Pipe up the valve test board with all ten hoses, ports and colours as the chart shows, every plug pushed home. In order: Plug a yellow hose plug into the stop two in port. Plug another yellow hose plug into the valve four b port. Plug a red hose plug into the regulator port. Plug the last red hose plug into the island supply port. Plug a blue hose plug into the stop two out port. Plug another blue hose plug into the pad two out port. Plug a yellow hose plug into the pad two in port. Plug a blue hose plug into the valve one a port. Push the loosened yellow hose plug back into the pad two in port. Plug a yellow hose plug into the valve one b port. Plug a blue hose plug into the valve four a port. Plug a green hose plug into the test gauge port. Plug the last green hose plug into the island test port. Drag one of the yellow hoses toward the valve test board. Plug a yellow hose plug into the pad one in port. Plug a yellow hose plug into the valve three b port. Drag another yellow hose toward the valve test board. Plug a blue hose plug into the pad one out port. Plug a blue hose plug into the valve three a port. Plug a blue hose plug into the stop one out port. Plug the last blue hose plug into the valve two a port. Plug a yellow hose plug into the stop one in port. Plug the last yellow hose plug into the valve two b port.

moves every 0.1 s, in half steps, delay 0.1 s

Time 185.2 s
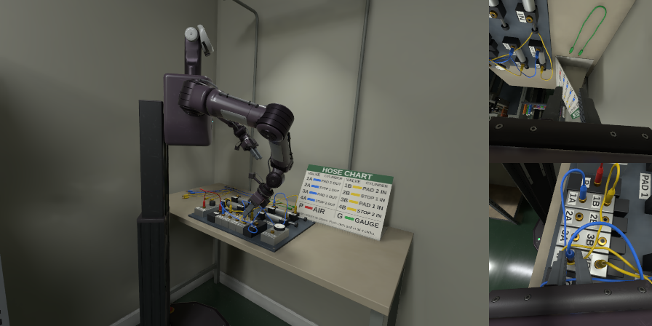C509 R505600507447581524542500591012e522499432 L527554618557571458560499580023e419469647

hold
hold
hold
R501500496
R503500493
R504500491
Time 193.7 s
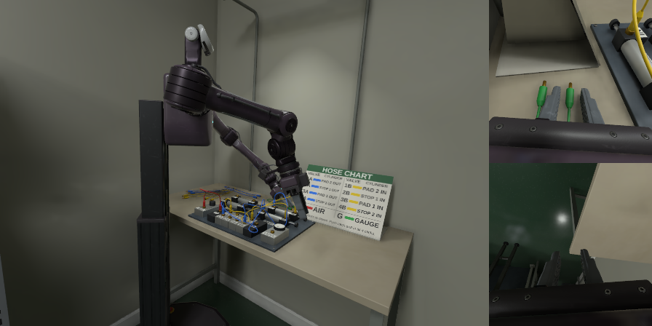C509 R548568424536592486537500593030e466483390 L572618585549559436421500439029e478523624

L498508500
L498506502
hold
L498502500500500500500
hold
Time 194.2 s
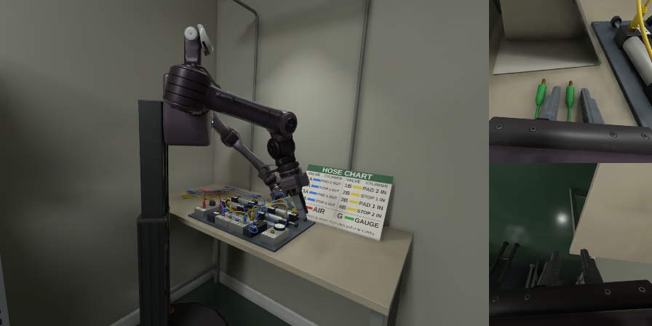C509 R548568424536592486537500593030e466483390 L572619585549559436421500439029e480524622

hold
L498502500500500500470
hold
hold
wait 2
L498502500
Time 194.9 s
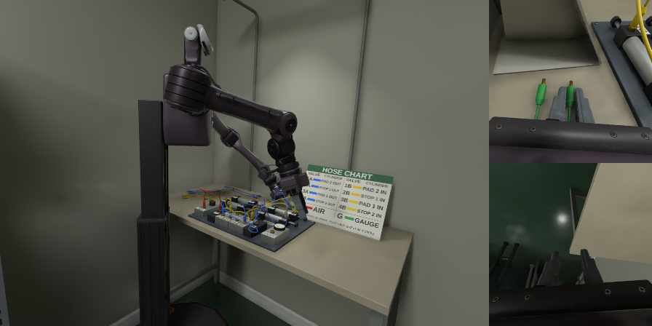C509 R548568424536592486537500593030e467483390 L572619585549559436421500439011e480525622

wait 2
L498496500
L498486498
L496464499
L494444501
L488424502500502500500
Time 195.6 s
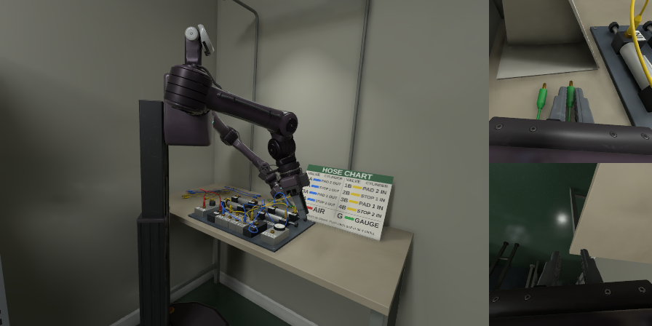C509 R548568424536592486537500593030e466483390 L572616585549559436421500439011e478523625

L482406501498504498500
L474394501498506498500
L469386498498506498500
L467382498498508498500
L465382498496508501500
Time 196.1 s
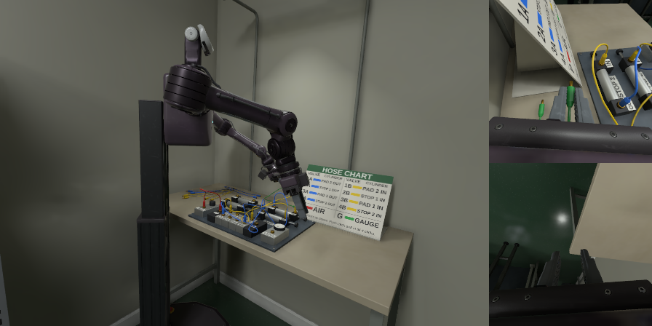C509 R548568424536592486537500593030e466483390 L567590585548558434419501441011e467509640

L467380498496508501500
L471380497498508498500
L477378498498508498500
L486378499496508499500
L491376498496508499500
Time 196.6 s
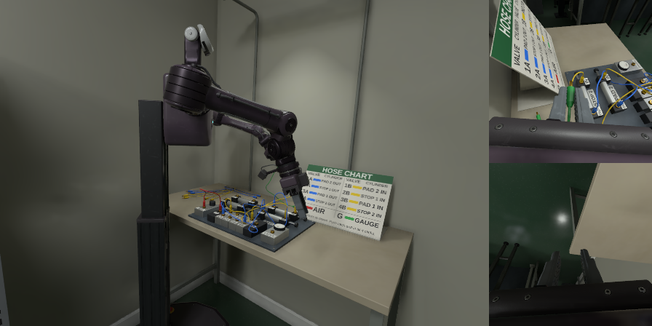C509 R548567424536592486537500593030e467483390 L559554584544556430415500447011e456495648

L493376497496508499500
L494376499498508498500
L494378499498506500500
L494378499498506500500
L493378497498508498500
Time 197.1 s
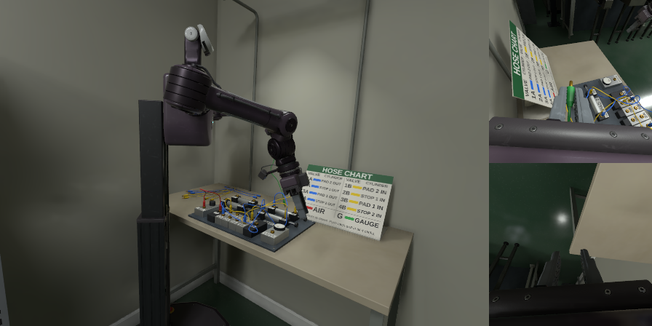C509 R548568424536592486537500593030e467483390 L557521584540554426412500453011e453487650

L493376497498508498500
L493376497496506499500e527470493
L493378497496506499500
L492378499498508498500
L491384498498508498500
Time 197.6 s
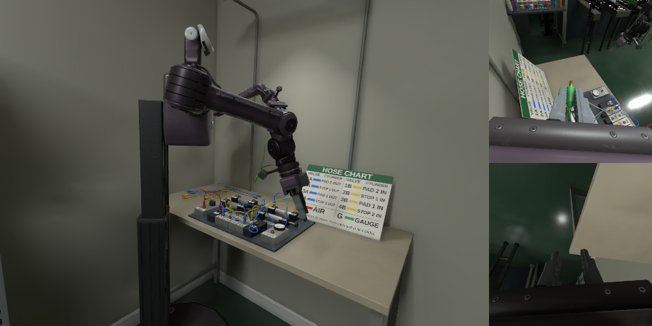C509 R548567424536592486537500593030e467483390 L556487584535552422409499458011e459480649

L493392497498506498500e534450486
L494416499e520446486
L494448499500502498500e512464490
L496478499e507484495
L496492503
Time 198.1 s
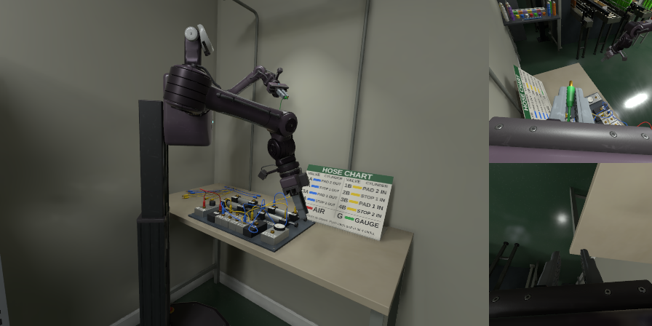C509 R548568424536592486537500593030e466483390 L555465583533550420407500462011e466468645

L496498503
hold
hold
hold
hold
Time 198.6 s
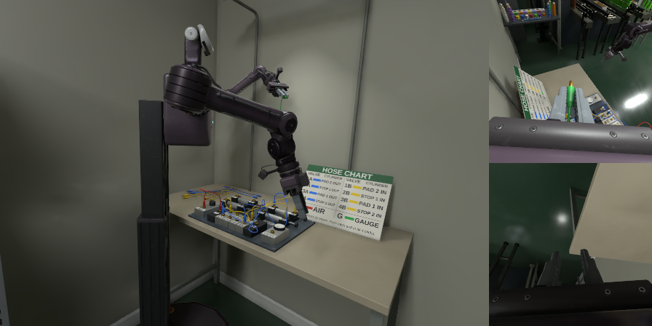C509 R548568424536592486537500593030e467483390 L555465583533550420407500462011e466468645

hold
hold
hold
hold
hold
